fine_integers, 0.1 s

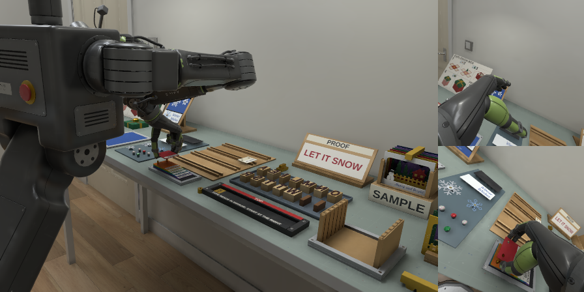R 365 -43 877, 1 0 -100, 96 -27 1, 52, tips 15 12 125, 24 79 125, 6 79 125, -10 42 58, -22 41 53. L 495 152 1175, 51 -69 -51, -86 -43 -26, 96, tips 15 12 123, 21 -106 124, 4 -106 125, -13 -107 122, -28 -104 102. Base. Camera -461 -714 1229, 83 48 -30, 51 -86 4
36501,-4332,87747,24943,18984,138,5230,1526,1176,12460,2383,7925,12537,634,7888,12525,-990,4167,5756,-2157,4089,5253,49452,15176,117484,20197,-14612,13473,9600,1503,1197,12309,2111,-10564,12424,399,-10617,12530,-1256,-10692,12153,-2815,-10436,10223,0,0,0

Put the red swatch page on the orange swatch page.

35521,-4392,87355,24944,18998,56,3749,1582,1974,12362,2357,7595,12518,628,7440,12439,-1041,4128,5778,-2121,4092,5243,49486,15178,117473,20208,-14619,13458,9600,1502,1195,12310,2112,-10562,12425,399,-10616,12531,-1257,-10692,12153,-2816,-10435,10223,4,0,0
